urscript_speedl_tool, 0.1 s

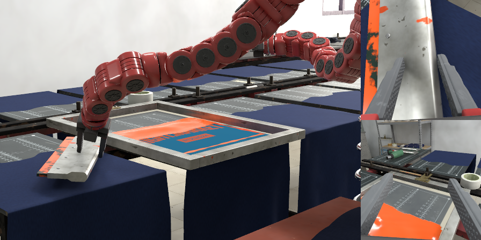R 162 181 2137, -96 7 27, 28 14 95, 80. L -247 412 1578, -20 74 64, 97 25 0, 47. Camera 464, 0 20 98, 100 0 0

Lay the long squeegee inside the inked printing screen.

speedl(in_tool([0.000, 0.000, 0.000, 0.00, 0.00, 0.00]), a=5) # right
rq_move(0) # right
speedl(in_tool([0.038, -0.013, -0.048, 0.00, 0.00, 0.00]), a=5) # left
rq_move(132) # left
